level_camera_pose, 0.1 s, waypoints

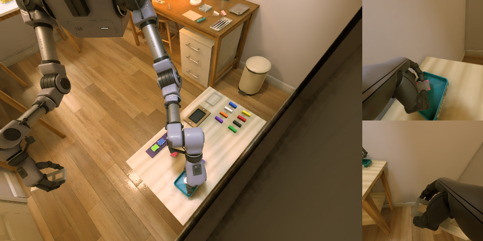R -536 679 163, 38 91 14, 33 0 -94, 44, tips 15 17 124, 23 76 125, 5 76 125, -12 43 56, -28 40 51. L -10 737 147, -16 99 -2, -19 -1 98, 12, tips 15 -27 108, 22 -62 110, 5 -45 63, -12 -43 56, -28 -40 51. Base. Camera 776, -5 85 52, 100 6 0
R366670291538591514533500406044t500500500i500500500m500500500r500500500l500500500 L497684287484599498481499598012t500500500i500500500m500500500r500500500l500500500 B500500500

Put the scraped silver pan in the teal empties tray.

R366670291538591514533500406029t503529493i499485497m500486496r500499500 L497690287484599498480499598000t501490497i499510495
